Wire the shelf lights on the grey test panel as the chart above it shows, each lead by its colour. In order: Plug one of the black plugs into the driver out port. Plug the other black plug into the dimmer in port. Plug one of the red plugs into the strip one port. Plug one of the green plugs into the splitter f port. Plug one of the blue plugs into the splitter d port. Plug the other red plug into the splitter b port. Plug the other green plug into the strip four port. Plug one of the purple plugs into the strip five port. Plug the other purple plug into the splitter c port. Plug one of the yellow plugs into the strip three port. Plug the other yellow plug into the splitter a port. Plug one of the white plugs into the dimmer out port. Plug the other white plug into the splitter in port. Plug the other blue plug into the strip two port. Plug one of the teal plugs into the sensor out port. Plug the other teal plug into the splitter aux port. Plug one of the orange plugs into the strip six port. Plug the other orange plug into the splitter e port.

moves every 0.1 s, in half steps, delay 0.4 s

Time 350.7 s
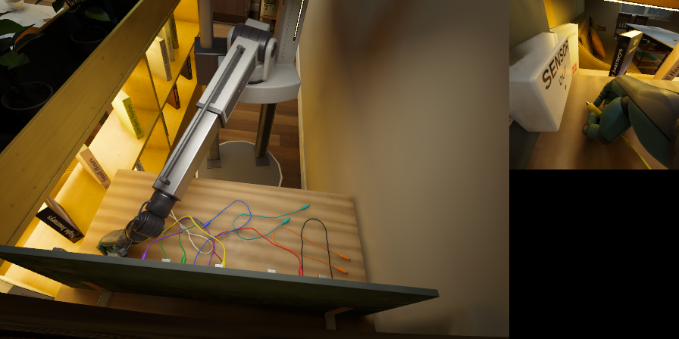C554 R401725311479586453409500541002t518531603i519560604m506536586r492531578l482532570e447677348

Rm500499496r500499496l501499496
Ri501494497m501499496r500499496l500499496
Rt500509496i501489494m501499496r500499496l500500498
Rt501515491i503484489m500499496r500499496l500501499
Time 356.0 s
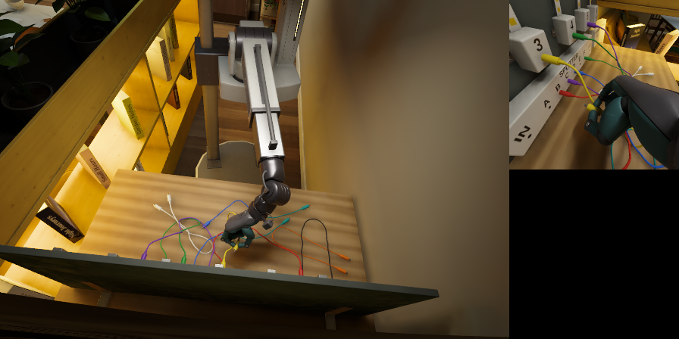C554 R505703315505585448401512511000t518537604i519558604m507533570r492529564l483531556e527653368

R499506478498498499500t501511494i502489493m500500499l501500500
Rt501508496i502491495
R499500497
hold
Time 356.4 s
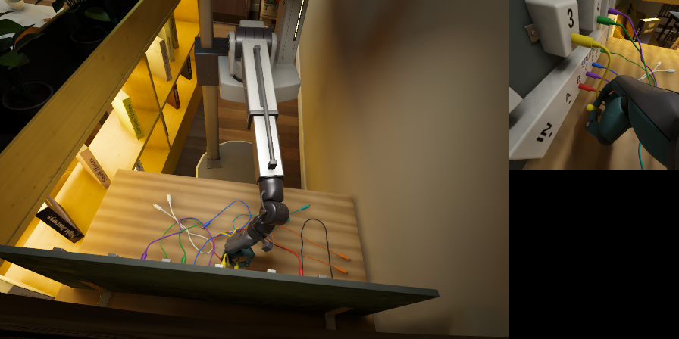C554 R506711303508586449401514508000t518537604i519558604m507533570r492529564l483531556e527660355

hold
hold
R501498492504504499500t502510494i501489493l500500501
R501498485509506499500
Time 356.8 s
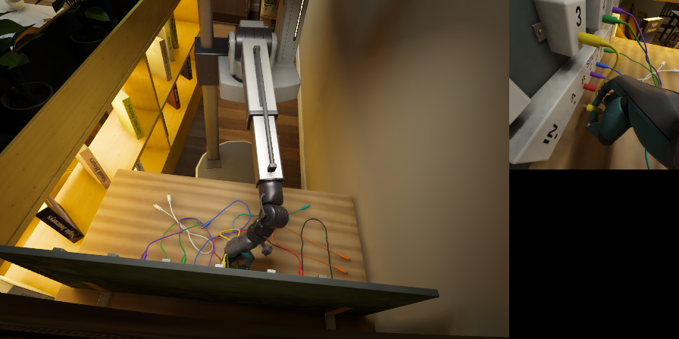C554 R506711302508585448401514507000t517537604i520558604m507533570r492529564l483531556e526661353

R501500485507506498500
R500500487504504499500
R498500487502502501500
R499500485
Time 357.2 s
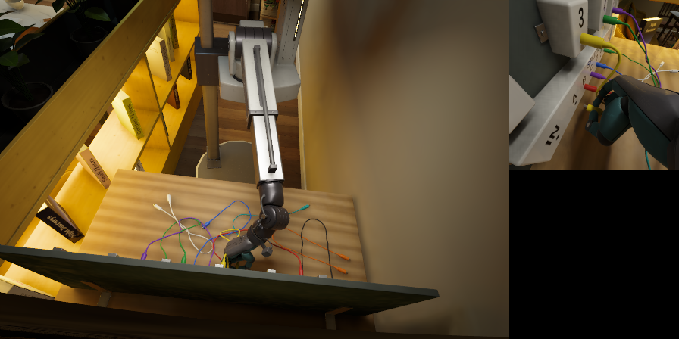C554 R506711301507586450401514509000t517537604i520558604m507533570r492529564l483531556e527661352

R499500485
R498500487
Rt502511493i501488492
Rt503514492i501486491
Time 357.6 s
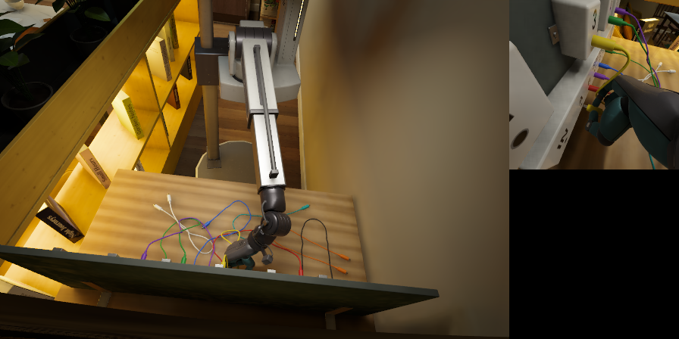C554 R506711298506587452402514512000t517537604i521558604m507533570r492529564l483531556e527660347

Rt503516490i502484489
Rt504518488i503483487
R499502496t505522484i504479483m500500501l501500501
R499504491t506526479i505477479
